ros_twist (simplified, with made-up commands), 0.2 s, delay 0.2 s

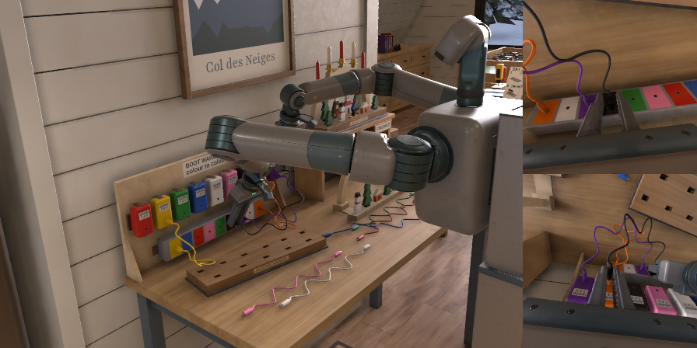R 685 40 212, 26 2 -97, -10 100 0, 11. L 731 221 59, 49 5 -87, -10 99 0, 26. Base. Camera -570 1235 784, 71 -63 -32, -67 -74 -5

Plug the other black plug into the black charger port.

right_twist: {linear: {x: 0.001, y: 0.016, z: -0.009}, angular: {x: 0.00, y: 0.00, z: 0.00}}
right_gripper: {position: 0.000}
left_twist: {linear: {x: -0.016, y: 0.001, z: 0.031}, angular: {x: 0.00, y: 0.00, z: 0.00}}
left_gripper: {position: 0.026}
cmd_vel: {linear: {x: -0.002, y: 0.000}, angular: {z: 0.00}}
